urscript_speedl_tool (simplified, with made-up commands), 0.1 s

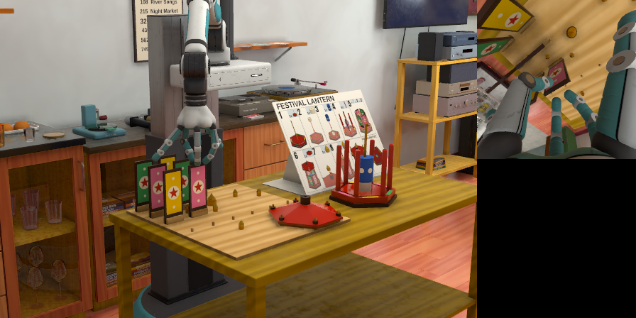R -115 432 1772, 0 100 0, 66 0 -75, 29, tips 0 -23 147, 113 -37 129, 13 18 147, -13 18 147, -113 -37 129. Base. Camera 605, 0 24 97, 100 0 0

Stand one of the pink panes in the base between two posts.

speedl(in_tool([-0.006, 0.006, 0.086, 0.00, 0.00, 0.00]), a=5)
rq_move(222)
set_thumb([0.000, 0.025, 0.000])
set_index([0.000, 0.000, 0.000])
set_middle([-0.013, -0.018, 0.002])
set_ring([0.013, -0.028, 0.002])
set_little([0.000, 0.000, 0.000])
set_base([0.000, 0.000, 0.00])
